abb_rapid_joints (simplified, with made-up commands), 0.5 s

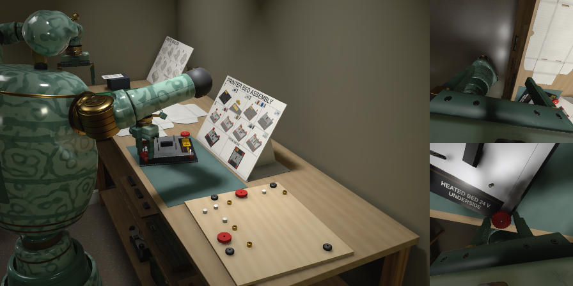R joints 114 30 -117 121 -113 78 -107, 404 -112 42, 0 0 -100, -11 -99 0, 48. L joints 143 55 -118 108 149 -109 135, 463 286 239, 0 0 -100, 78 -62 0, 110. Torso joints 257. Base. Camera -659 -1074 720, 78 48 -41, 53 -85 1
T_ROB_R: MoveAbsJ [114.5,30.0,-117.5,121.4,-113.0,78.5,-107.0], v10, fine, tool0;
T_ROB_R: g_MoveTo 48.5;
T_ROB_L: MoveAbsJ [142.8,54.5,-118.3,108.4,148.9,-109.2,134.7], v10, fine, tool0;
T_ROB_L: g_MoveTo 110.0;
Set_torso [257.4];
Set_base [0.0,0.0,0.0];

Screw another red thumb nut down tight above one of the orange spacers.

T_ROB_R: MoveAbsJ [117.0,28.8,-120.4,121.4,-110.4,75.1,-136.0], v30, fine, tool0;
T_ROB_R: g_MoveTo 0.0;
T_ROB_L: MoveAbsJ [142.8,54.6,-118.3,108.4,148.9,-109.2,134.7], v10, fine, tool0;
Set_base [-0.1,-0.2,0.0];
